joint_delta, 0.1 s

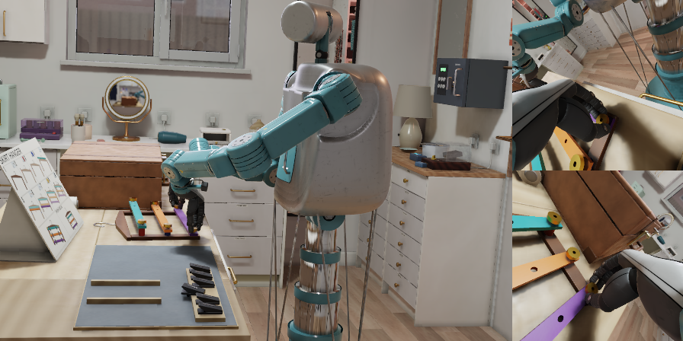R joints 11 12 -17 107 -24 -104 74, 424 -298 37, 0 0 -100, 41 -91 0, 18, tips 16 30 124, 24 65 125, 7 62 125. L joints 60 21 -82 79 96 -63 -70, 395 21 37, 0 0 -100, 44 90 0, 17, tips 15 -29 124, 25 -60 126, 6 -63 125. Torso joints 410. Base. Camera 559 2048 530, -16 -97 -15, -99 16 5

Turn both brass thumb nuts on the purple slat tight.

R462565495555585585401502t500500499i500501500m500502499 L492551481592412609718502t501501500i500498500m500500500 B500500500
